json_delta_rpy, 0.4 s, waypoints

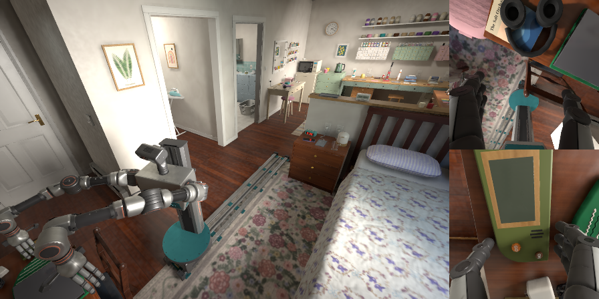R 622 -624 181, 0 2 -100, 23 97 2, 105, tips 0 -62 145, 23 60 147, 0 60 147, -23 60 147. L 679 48 409, 0 0 -100, 0 -100 0, 126, tips 0 76 145, 23 -74 147, 0 -74 147, -23 -74 147. Base. Camera 821 737 1195, -80 -30 -52, -32 94 -5

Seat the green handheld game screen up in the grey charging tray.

{"right": {"position": {"x": -11.8, "y": 2.7, "z": 8.7}, "rotation": {"roll": 0.0, "pitch": -0.1, "yaw": 0.0}, "thumb": {"thumb_x": 0.0, "thumb_y": -0.1, "thumb_z": -0.1}, "index": {"index_x": 0.0, "index_y": 0.4, "index_z": -0.1}, "middle": {"middle_x": 0.0, "middle_y": 0.4, "middle_z": -0.1}, "ring": {"ring_x": 0.0, "ring_y": 0.4, "ring_z": -0.1}}, "left": {"position": {"x": 0.0, "y": 0.2, "z": -0.1}}, "base": {"forward": -0.1, "left": 0.0, "turn_left": 0.0}}
